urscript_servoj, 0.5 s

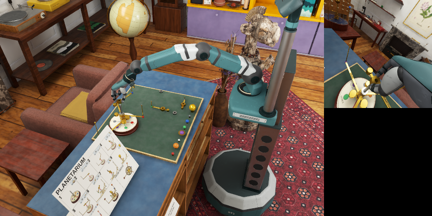R joints -25 54 53 35 17, 746 346 220, -4 18 -98, 98 20 0, 11, tips 16 29 124, 15 66 125, 7 45 63. Torso joints 668. Base. Camera 32 1404 1241, 29 -69 -66, -93 -36 -4
servoj([-0.4355, 0.9341, 0.9273, 0.6142, 0.3002])
rq_move(225)
set_thumb([0.016, 0.029, 0.124])
set_index([0.015, 0.066, 0.125])
set_middle([0.007, 0.045, 0.063])
set_torso([0.668])
set_base([0.000, 0.000, 0.0000])

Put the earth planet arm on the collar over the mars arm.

servoj([-0.4361, 0.9412, 0.9448, 0.5899, 0.2806])
rq_move(255)
set_thumb([0.017, 0.048, 0.118])
set_index([0.018, 0.048, 0.119])
set_base([0.000, 0.000, 0.0002])
